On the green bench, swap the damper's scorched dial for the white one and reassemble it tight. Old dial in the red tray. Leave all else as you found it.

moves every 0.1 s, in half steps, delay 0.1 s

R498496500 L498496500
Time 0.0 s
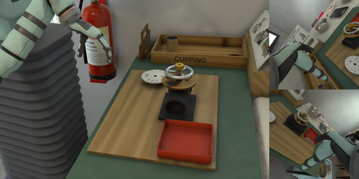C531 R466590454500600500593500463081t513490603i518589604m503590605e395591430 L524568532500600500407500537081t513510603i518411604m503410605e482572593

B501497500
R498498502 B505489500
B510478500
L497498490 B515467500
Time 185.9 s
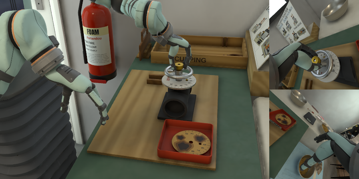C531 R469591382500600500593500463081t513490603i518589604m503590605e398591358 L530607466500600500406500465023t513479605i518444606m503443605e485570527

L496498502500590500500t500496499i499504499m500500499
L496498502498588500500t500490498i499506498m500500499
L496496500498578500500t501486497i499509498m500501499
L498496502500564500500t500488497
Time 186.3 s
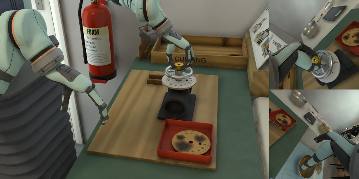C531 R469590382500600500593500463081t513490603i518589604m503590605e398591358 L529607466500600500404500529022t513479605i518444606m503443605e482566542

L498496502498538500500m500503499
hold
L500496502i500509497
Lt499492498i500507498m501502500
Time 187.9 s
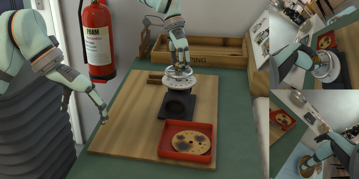C531 R469590382500600500593500463081t513490603i518589604m503590605e398591358 L529607466500600500465500594019t517477604i518446605m503445604e482559549

L500496500500532500500t495477491i499517494
L500494500500518500500
hold
L500496500500502500500t493477492
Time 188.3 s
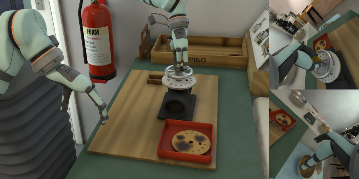C531 R469590382500600500593500463081t513490603i518589604m503590605e398591358 L529607466500600500484500599018t518476604i518446606m503445604e483560547

hold
Lt494483495i499513496m501504499
L500494500t497494499i500505499m500502500
Lt500501500i500499500m500499500
L498492500i500499500
L498490500t500501499i500499499m500498499
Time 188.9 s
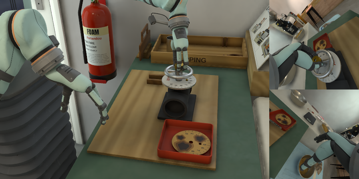C531 R469590382500600500593500463081t513490603i518589604m503590605e398591358 L529607466500600500484500599022t519478605i518444606m503445605e483560547

L498482500t499502499i500498499m500497499
L496472500t498505499i500494499m500494500
L492456503t496512500i500487500m500488501
L488444507500498500500t496515500i500485500m501484501
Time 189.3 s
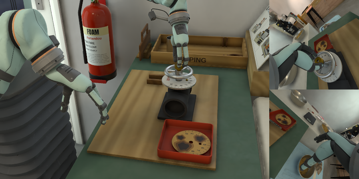C531 R469590382500600500593500463081t513490603i518589604m503590605e398591358 L529601467500600500484500599034t517484604i518437605m503438604e483557548

L477448518500490500500t496513501i500488500
L464458531500480500500
L449460546500472502500t498503500
L440458555500470502500
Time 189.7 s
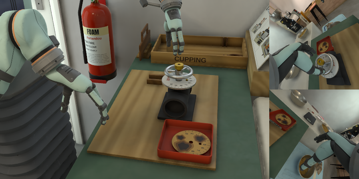C531 R469591382500600500593500463081t513490603i518589604m503590605e398591358 L523592472501600500473500596058t514496605i518426605m504426605e481551555

L442464553500472500500
L451470542500476500500
L466478529500482502500
L481486515500490502500
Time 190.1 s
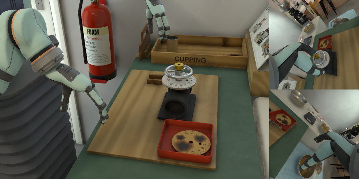C531 R469590382500600500593500463081t513490603i518589604m503590605e398591358 L512585482501600500454501589058t513496604i518425605m504426605e471540569

L490494507500496502500
hold
hold
hold
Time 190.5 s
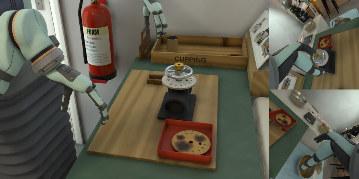C531 R469590382500600500593500463081t513490603i518589604m503590605e398591358 L511584484500600500451500587058t513496604i518425605m504426605e469537571

hold
hold
hold
hold
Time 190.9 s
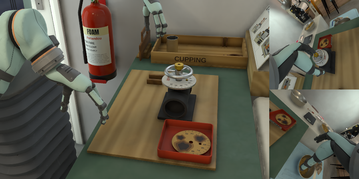C531 R469590382500600500593500463081t513490603i518589604m503590605e398591358 L511584484500600500451500587058t513496604i518425605m504426605e469537571

hold
hold
hold
hold
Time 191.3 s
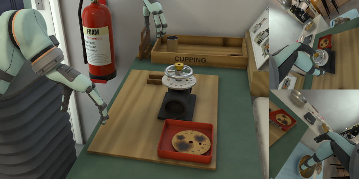C531 R469590382500600500593500463081t513490603i518589604m503590605e398591358 L511584484500600500451500587058t513496604i518425605m504426605e469537571

done
